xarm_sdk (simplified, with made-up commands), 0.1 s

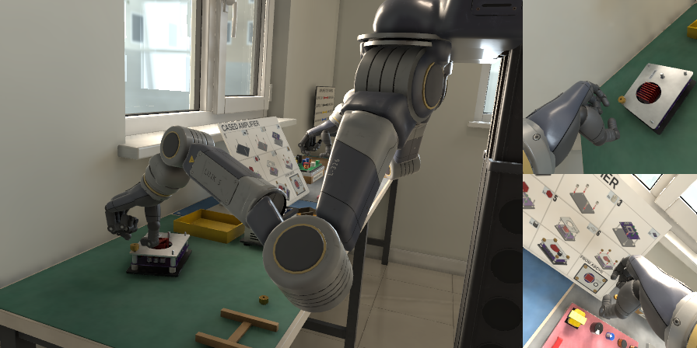R 423 -562 138, 4 10 -99, 99 10 5, 21, tips 16 21 107, 17 69 108, 6 44 74, -10 40 66, -21 39 60. L 517 260 74, 7 1 -100, -99 8 -7, 15, tips 17 -26 106, 17 -68 108, 6 -45 68, -10 -40 60, -22 -40 54. Base. Camera 6 882 386, 38 -90 -21, -92 -40 5
right.set_servo_cartesian([422.6, -561.6, 138.5, 177.3, -5.3, 96.1])
right.set_gripper_position(186)
right.move_thumb(16.5, 20.5, 106.8)
right.move_index(17.0, 69.4, 107.9)
right.move_middle(6.0, 43.7, 74.2)
right.move_ring(-10.1, 40.1, 66.3)
right.move_little(-21.0, 38.6, 60.0)
left.set_servo_cartesian([517.4, 260.5, 74.4, -176.1, 0.8, -94.4])
left.set_gripper_position(136)
left.move_thumb(17.0, -25.8, 106.2)
left.move_index(17.1, -67.5, 107.9)
left.move_middle(6.2, -44.8, 68.3)
left.move_ring(-9.7, -40.3, 60.0)
left.move_little(-21.8, -40.2, 54.2)
base.move(0.0, 0.0, 0.0)

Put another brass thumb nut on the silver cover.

right.set_servo_cartesian([442.0, -593.9, 132.7, 176.4, -2.9, 89.2])
right.set_gripper_position(160)
right.move_thumb(16.5, 21.5, 105.8)
right.move_index(17.0, 67.4, 106.8)
right.move_middle(5.9, 43.7, 74.1)
right.move_ring(-9.5, 40.0, 65.9)
right.move_little(-21.0, 39.6, 59.0)
left.set_servo_cartesian([482.1, 296.9, 82.1, -176.1, 0.9, -101.9])
left.set_gripper_position(127)
left.move_thumb(16.7, -25.8, 106.2)
left.move_index(17.0, -68.3, 107.3)
left.move_middle(6.2, -43.8, 73.3)
left.move_ring(-9.8, -40.3, 63.6)
left.move_little(-22.1, -39.9, 56.4)
base.move(0.1, 0.0, 0.0)
